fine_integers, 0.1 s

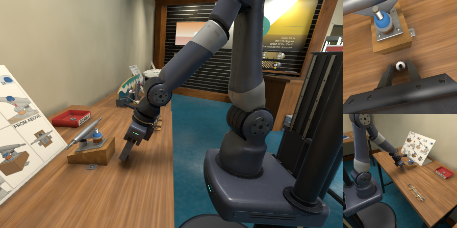R 453 59 26, 42 1 -91, 2 -100 0, 37. Base. Camera 319 515 323, -1 -95 -33, -100 -2 7
45349,5865,2604,-30636,-339,-6728,3659,0,0,0

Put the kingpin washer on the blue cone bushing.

45444,5890,1733,-30631,-350,-6736,3659,12,-18,2
